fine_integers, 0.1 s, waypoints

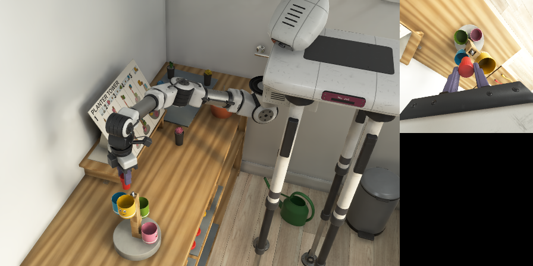R 607 515 1120, 0 0 -100, -80 60 0, 32. Base. Camera 129 1384 2164, 19 -73 -66, -96 -29 4
60714,51467,112015,-13947,28103,30,3243,0,0,0

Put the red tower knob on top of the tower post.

58824,51936,111575,-13952,28098,27,0,-1,-2,-1
